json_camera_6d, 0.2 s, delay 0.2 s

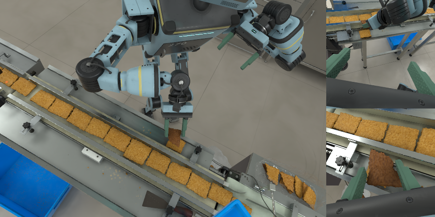R 46 97 821, -6 95 30, -99 -1 -15, 55. L 257 -196 792, -69 69 21, -60 -71 37, 110. Camera 829, 12 -51 -85
{"right": {"position": [0.046, 0.097, 0.821], "rotation": [0.135, 0.306, -0.942, -0.989, -0.013, -0.146], "gripper": 0.055}, "left": {"position": [0.257, -0.196, 0.792], "rotation": [-0.407, -0.134, -0.904, -0.597, -0.710, 0.374], "gripper": 0.110}}

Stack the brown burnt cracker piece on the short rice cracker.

{"right": {"position": [0.069, 0.119, 0.853], "rotation": [0.145, 0.301, -0.943, -0.988, -0.005, -0.153], "gripper": 0.052}, "left": {"position": [0.257, -0.196, 0.791], "rotation": [-0.406, -0.135, -0.904, -0.597, -0.710, 0.374], "gripper": 0.110}}
